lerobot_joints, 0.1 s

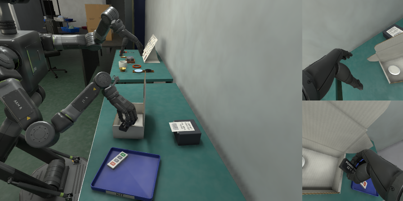R joints 35 34 -27 109 16 -102 55, 504 -282 123, 0 0 -100, 87 -49 0, 33, tips 15 23 124, 20 71 125, 4 71 125, -13 66 121, -28 67 109. L joints 87 12 -54 83 46 -105 51, 563 37 360, 0 0 -100, -100 0 0, 96, tips 15 12 123, 21 -106 124, 4 -106 125, -13 -107 122, -28 -104 102. Torso joints 335. Base. Camera 464 -977 616, 19 86 -48, 98 -20 3
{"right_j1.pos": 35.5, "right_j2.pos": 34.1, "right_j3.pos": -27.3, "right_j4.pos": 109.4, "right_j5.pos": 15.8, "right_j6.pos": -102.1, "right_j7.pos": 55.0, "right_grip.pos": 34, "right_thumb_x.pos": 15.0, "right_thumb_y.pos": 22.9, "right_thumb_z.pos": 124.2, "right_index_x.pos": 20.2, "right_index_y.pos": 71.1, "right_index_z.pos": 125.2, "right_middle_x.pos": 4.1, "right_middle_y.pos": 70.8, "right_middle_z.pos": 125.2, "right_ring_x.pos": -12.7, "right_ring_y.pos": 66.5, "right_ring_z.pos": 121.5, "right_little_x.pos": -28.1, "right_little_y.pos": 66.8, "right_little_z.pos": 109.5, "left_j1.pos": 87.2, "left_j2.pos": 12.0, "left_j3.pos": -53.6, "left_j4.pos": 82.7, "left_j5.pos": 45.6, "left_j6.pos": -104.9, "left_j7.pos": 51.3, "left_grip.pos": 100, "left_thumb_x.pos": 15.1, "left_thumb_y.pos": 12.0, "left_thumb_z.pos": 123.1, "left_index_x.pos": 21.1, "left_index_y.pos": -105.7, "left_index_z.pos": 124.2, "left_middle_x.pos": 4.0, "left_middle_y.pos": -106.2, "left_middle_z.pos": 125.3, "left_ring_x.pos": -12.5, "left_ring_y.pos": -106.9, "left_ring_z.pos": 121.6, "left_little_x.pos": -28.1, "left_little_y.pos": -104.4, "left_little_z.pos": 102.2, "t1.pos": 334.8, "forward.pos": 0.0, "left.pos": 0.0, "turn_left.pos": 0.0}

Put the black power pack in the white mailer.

{"right_j1.pos": 38.7, "right_j2.pos": 30.3, "right_j3.pos": -32.4, "right_j4.pos": 107.8, "right_j5.pos": 17.4, "right_j6.pos": -99.3, "right_j7.pos": 51.3, "right_grip.pos": 19, "right_thumb_x.pos": 16.4, "right_thumb_y.pos": 50.7, "right_thumb_z.pos": 115.3, "right_index_x.pos": 20.1, "right_index_y.pos": 54.4, "right_index_z.pos": 120.4, "right_middle_x.pos": 4.4, "right_middle_y.pos": 60.9, "right_middle_z.pos": 122.2, "right_ring_x.pos": -12.6, "right_ring_y.pos": 65.0, "right_ring_z.pos": 121.1, "right_little_x.pos": -28.0, "right_little_y.pos": 67.6, "right_little_z.pos": 109.4, "left_j1.pos": 87.2, "left_j2.pos": 12.0, "left_j3.pos": -53.7, "left_j4.pos": 82.7, "left_j5.pos": 45.6, "left_j6.pos": -104.8, "left_j7.pos": 51.3, "left_grip.pos": 100, "left_thumb_x.pos": 15.1, "left_thumb_y.pos": 12.0, "left_thumb_z.pos": 123.1, "left_index_x.pos": 21.1, "left_index_y.pos": -105.7, "left_index_z.pos": 124.2, "left_middle_x.pos": 4.0, "left_middle_y.pos": -106.2, "left_middle_z.pos": 125.3, "left_ring_x.pos": -12.5, "left_ring_y.pos": -106.9, "left_ring_z.pos": 121.6, "left_little_x.pos": -28.1, "left_little_y.pos": -104.4, "left_little_z.pos": 102.2, "t1.pos": 335.3, "forward.pos": 0.0, "left.pos": 0.0, "turn_left.pos": 0.0}
